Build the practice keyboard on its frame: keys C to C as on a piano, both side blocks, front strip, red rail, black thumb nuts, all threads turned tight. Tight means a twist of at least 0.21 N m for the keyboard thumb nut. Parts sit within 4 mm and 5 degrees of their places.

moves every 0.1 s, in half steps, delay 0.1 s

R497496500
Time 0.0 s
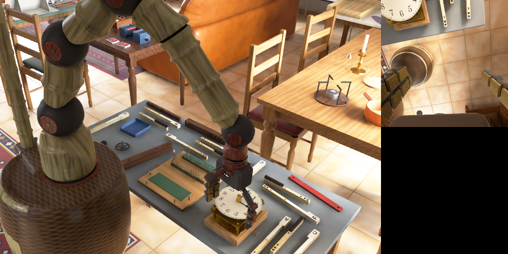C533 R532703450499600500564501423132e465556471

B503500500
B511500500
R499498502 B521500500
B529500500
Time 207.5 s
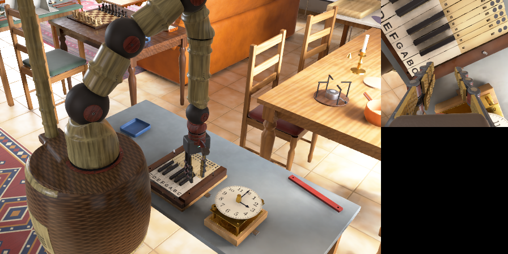C533 R511748545500600500592500540041e500574539

R521494498500516500500
R517496498500514500500
R517496500501512498500
R518496503503512500500
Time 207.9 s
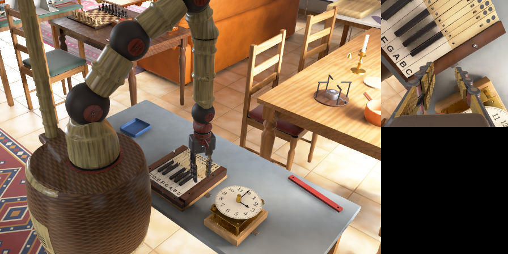C533 R515747545500600500596500529041e502574539

R516494502502514501500
R514496501502514501500
R517496500502512501500
R516496499500512500500
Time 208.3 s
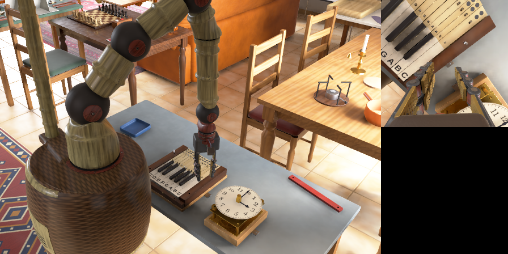C533 R519747546500600500598500520041e503574538

R516496499500514500500
R514496501501514498500
R517496500501514498500
R536496502500532500500
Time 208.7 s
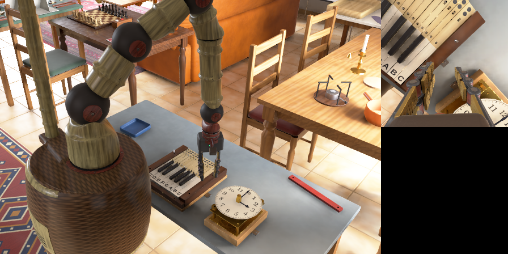C533 R523747546500600501599500510041e504575537

R566494504500556500500
R585494506500572500500
R588494505500576500500
R584496505500576500500
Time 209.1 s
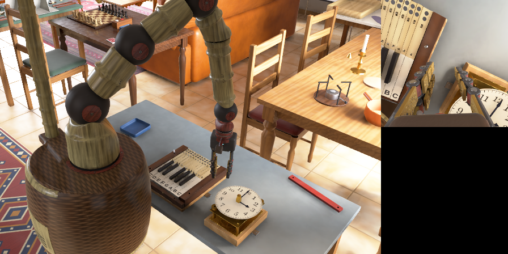C533 R537746548500600500595500469041e507576535

R582496506500576500500
R581496508501576498500
R580498507501576498500
R581498505501576498500
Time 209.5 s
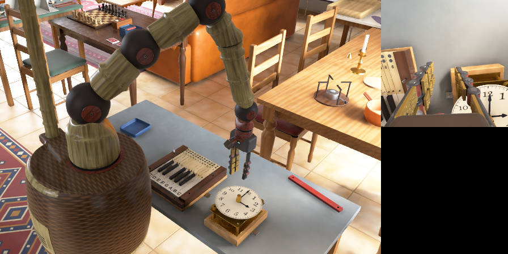C533 R555746549500600500564500424041e512581533

R582500506500576500500
R584500508500576500500
R584502508498576499500
R587502507500576497500
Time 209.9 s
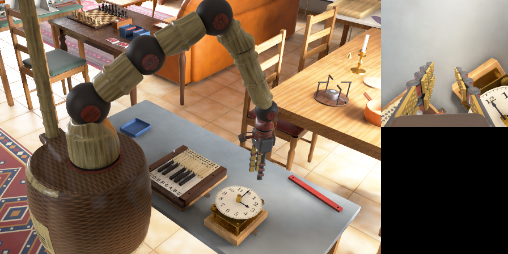C533 R573747551499600500514500401041e518588532

R588504508501576498500
R596506509501576498500
R602508511500576497500
R610510509500574497500
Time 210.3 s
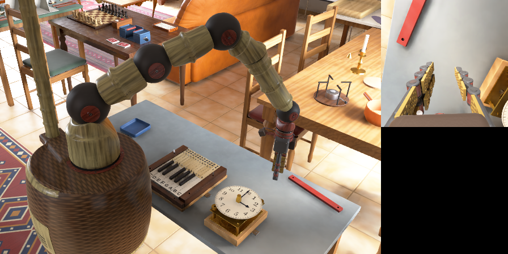C533 R593749552499600500460499408041e524599531

R619508511501570498500
R614512510501554498500
R604514510501534496500
R578518508501516496500
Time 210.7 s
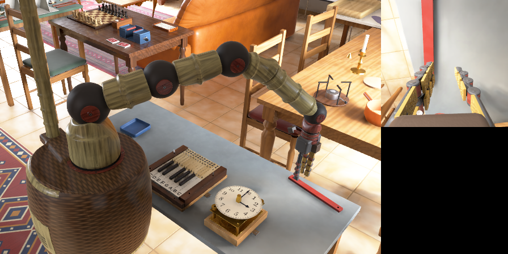C533 R618752555498600500424499435041e532621531

R549524504
R519522501
R503508500
hold
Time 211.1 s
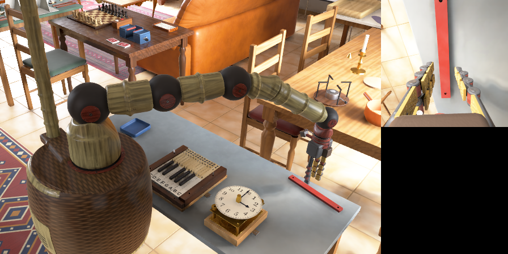C533 R627757556499600500421499438041e536641530

hold
hold
hold
hold
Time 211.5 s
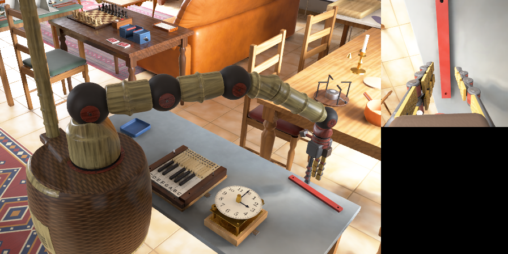C533 R627757556500600500421500438041e535640530

R493496502
hold
hold
hold
R493512500
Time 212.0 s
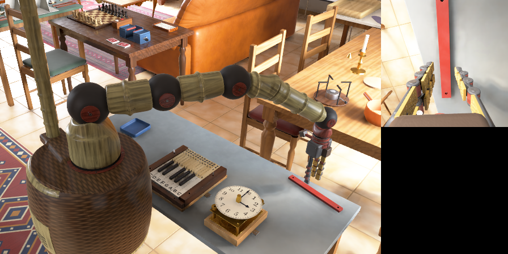C533 R627757556500600500421500438041e535640531

R491530498
R490544500
R494544501
R494536501
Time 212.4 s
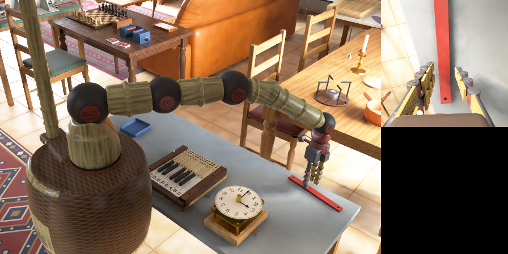C533 R627764556500600500421500438041e536645531

R494524498
R494508498
R494500498
hold
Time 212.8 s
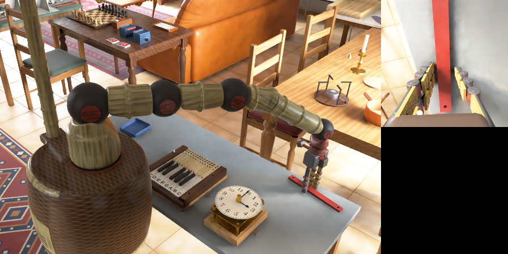C533 R626770556500600500421500438041e535652531

R496494499500500500460
hold
hold
R493496500
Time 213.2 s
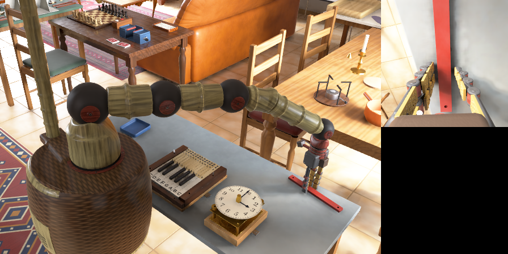C533 R627769556500600500421500438039e535652531

hold
hold
hold
hold
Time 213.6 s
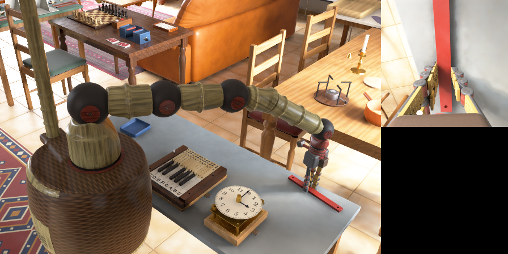C533 R627770556500600500421500438025e535652531

hold
hold
hold
hold
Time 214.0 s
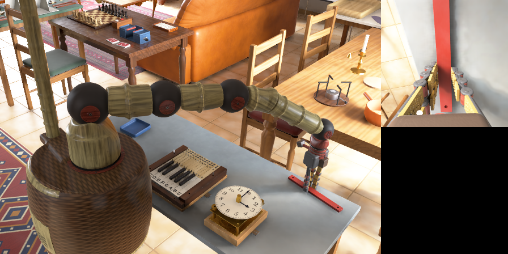C533 R627770556500600500421500438025e535652531

hold
R494494498
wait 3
R493468500
R490442500
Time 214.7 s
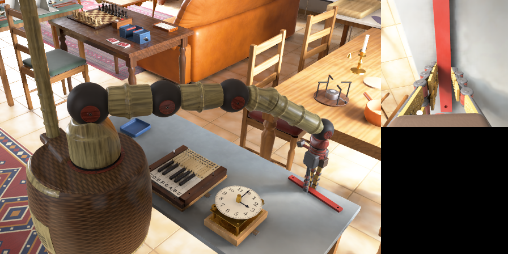C533 R627770556500600500421500438025e535652531

R474416505
R446416510
R421426519
R399444525
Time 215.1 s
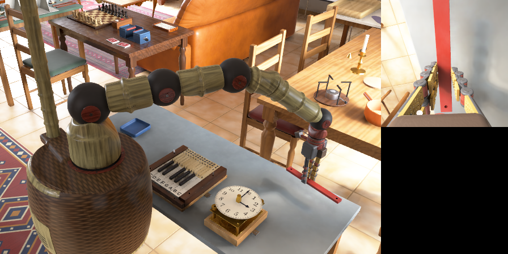C533 R622756557501600501421501438025e534630532

R388464527499498502500
R388470527499496502500
R385474527500496503500
R385476527500494503500
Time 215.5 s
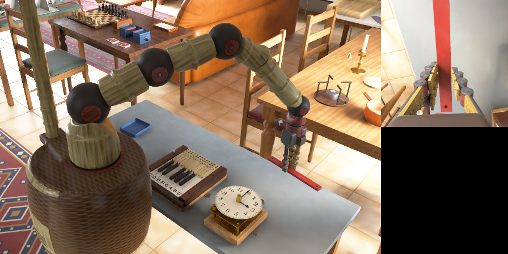C533 R600747562501600500422501437025e526606536

R385478527500494503500
R385480527499494504500
R385484527499494502500
R384488529499494502500
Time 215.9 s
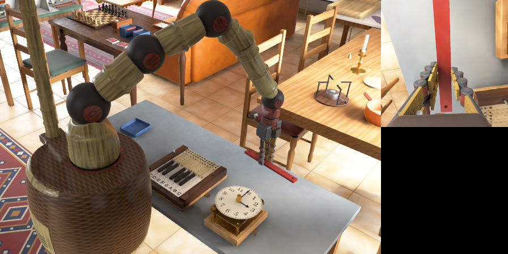C533 R577743567501600500425501434025e516591540

R384490529500494503500
R385494527500494503500
R385498527500494503500
R385500527500494503500
